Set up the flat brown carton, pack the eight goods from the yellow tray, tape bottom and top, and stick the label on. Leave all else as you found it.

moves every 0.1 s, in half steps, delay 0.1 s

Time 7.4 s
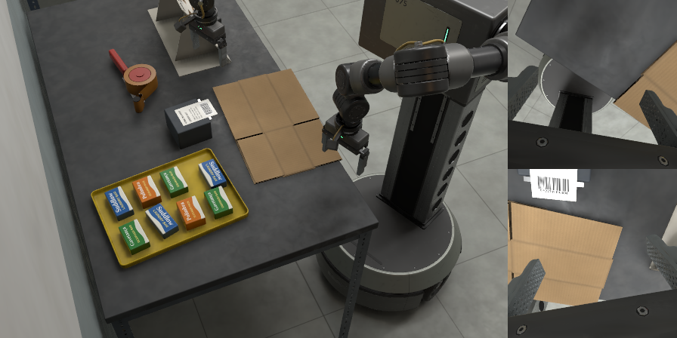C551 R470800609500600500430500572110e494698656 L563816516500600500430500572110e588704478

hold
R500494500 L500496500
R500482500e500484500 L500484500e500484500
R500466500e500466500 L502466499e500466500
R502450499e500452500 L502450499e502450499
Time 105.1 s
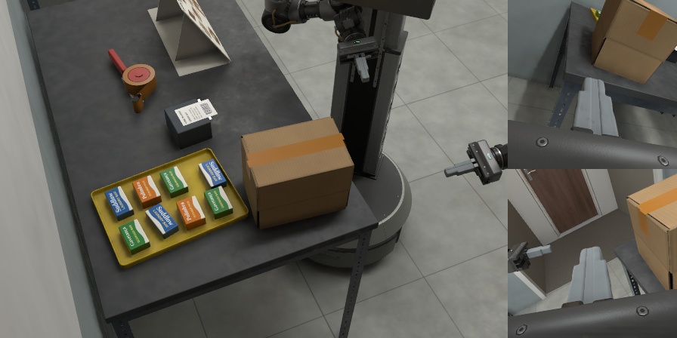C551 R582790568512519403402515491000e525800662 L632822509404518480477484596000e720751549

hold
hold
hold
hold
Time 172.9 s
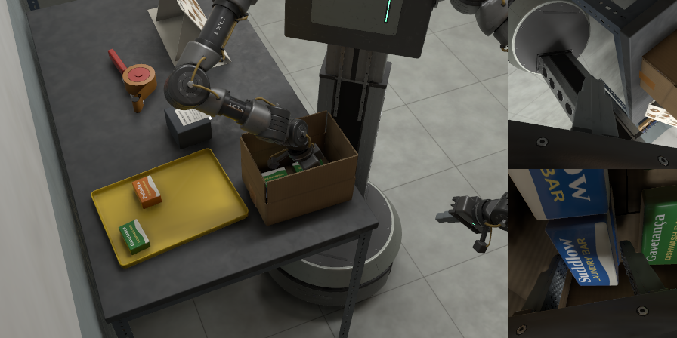C551 R549839517541591496467519592058e463749519 L624834480447572544425435516000e692746490

R480422503503500501500
R485402506508500503500
R490378508512500504500e501390459
R495358508517500504500
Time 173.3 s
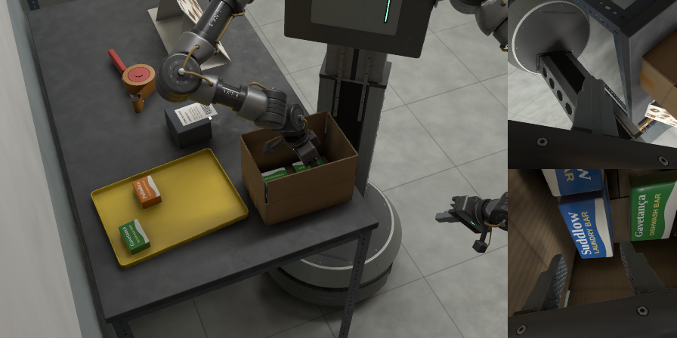C551 R545821518540592499467515593058e460734514 L624834480447572544425435516000e692746490

R493348509517504506500
R482352505517510511506
R445380485516526513500
R406416461517542515500e442394539
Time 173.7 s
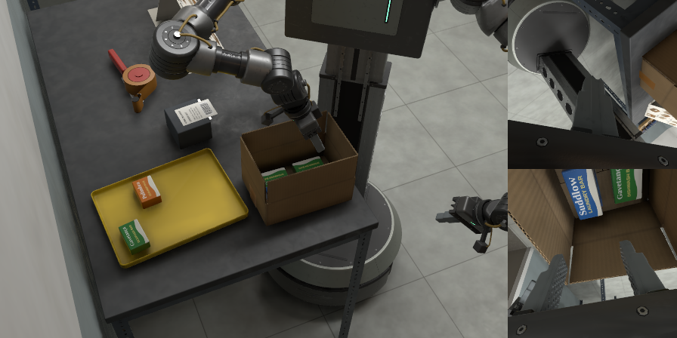C551 R543796518536593506470505595058e460714510 L624834480447572544425435515000e692746490

R372458447515552516500
R356488444515552516500
R348514451512550515500
R350526457510548513500
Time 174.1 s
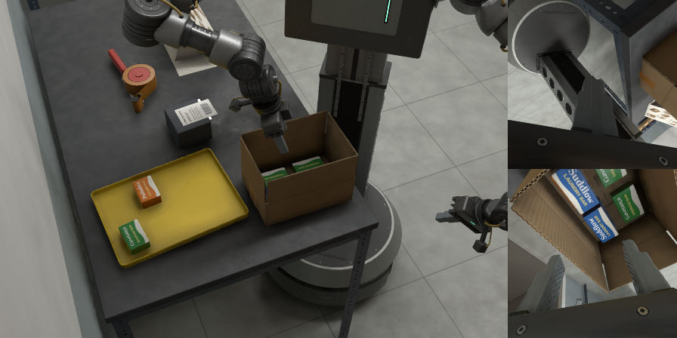C551 R515789508527596504507494600064e443699524 L624834480447572544425435516000e692746490

R350538466508546514500e433510571
R351544474506546515505e445510564
R349548481505546513500
R352552489505544513500
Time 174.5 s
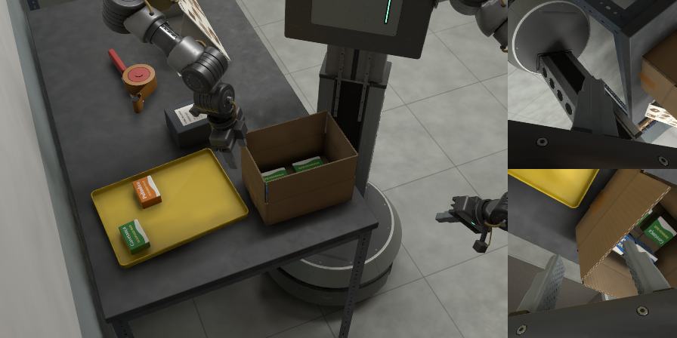C551 R486796502520598501538491592069e431701538 L624834480447572544425435516000e692746490

R352558495502544512500
R354560501502546512500
R357562506501546513500
R358566514501548513505e474530549
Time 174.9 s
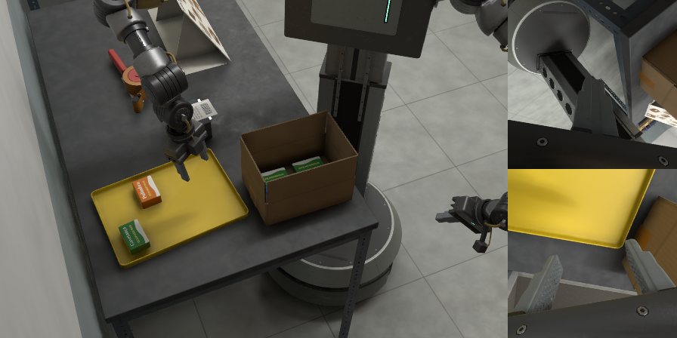C551 R458808502513599499565492576069e424708549 L624834480447572544425435516000e692746490

R362568519499548513500e479532545
R372570524498548511500e483534539
R399562522497544510500
R430550519497536510500
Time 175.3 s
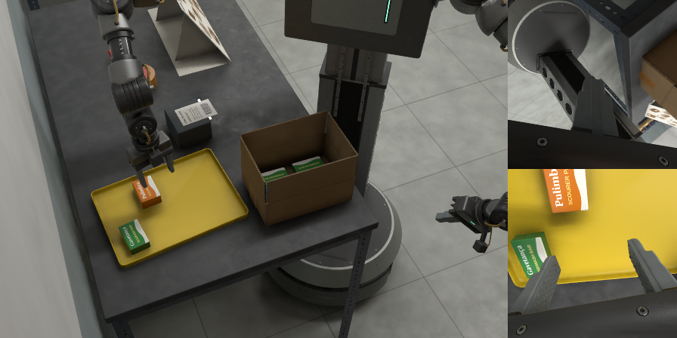C551 R435820506506600497584497555074e421712556 L624834480447572544425435516000e692746490

R465528509498522505500
R489514504499510503500
hold
hold
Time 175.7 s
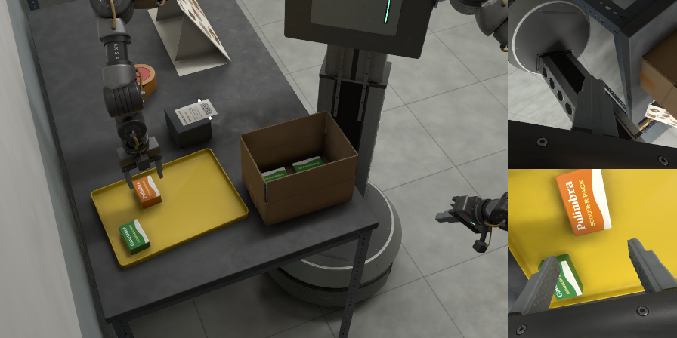C551 R429825508502600495590500543074e420716559 L624834480447572544425435516000e692746490

hold
R492518514
R484540530500498500500
R478566543e497544525
